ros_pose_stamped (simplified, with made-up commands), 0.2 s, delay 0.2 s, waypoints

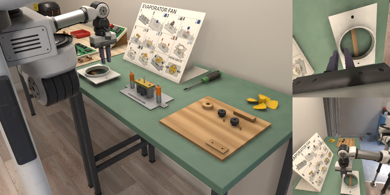R 579 410 57, 0 0 -100, -100 -6 1, 18. Base. Camera 96 -648 483, 48 73 -48, 82 -57 -6
pose: {position: {x: 0.5786, y: 0.4102, z: 0.0571}, orientation: {x: 0.727, y: -0.687, z: -0.001, w: 0.002}}
gripper: {position: 0.0178}
base: {forward: 0.0000, left: 0.0000, turn_left: 0.000}

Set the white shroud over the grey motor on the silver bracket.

pose: {position: {x: 0.5825, y: 0.4126, z: 0.0347}, orientation: {x: 0.727, y: -0.687, z: 0.000, w: 0.000}}
base: {forward: 0.0001, left: -0.0005, turn_left: 0.000}
